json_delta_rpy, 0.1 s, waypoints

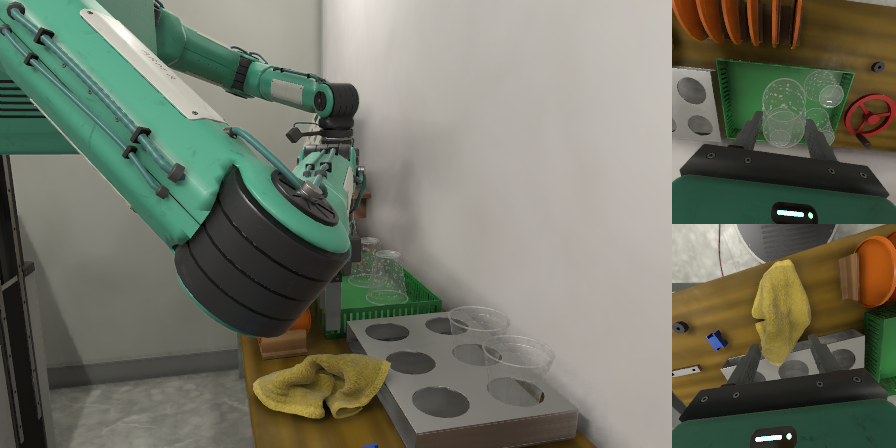R 418 -78 142, 1 1 -100, -4 100 1, 69. L 469 291 231, 1 0 -100, -5 100 0, 59. Base. Camera 347 -817 452, 11 97 -23, 99 -11 0

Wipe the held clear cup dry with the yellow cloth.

{"right": {"position": {"x": -0.1, "y": 0.0, "z": -0.6}, "rotation": {"roll": 0.1, "pitch": 0.1, "yaw": -0.2}, "grip": 0.60}, "left": {"position": {"x": -0.2, "y": -0.1, "z": -0.4}, "rotation": {"roll": -0.2, "pitch": 0.0, "yaw": 0.1}, "grip": 0.52}, "base": {"forward": 0.3, "left": 0.1, "turn_left": 0.0}}
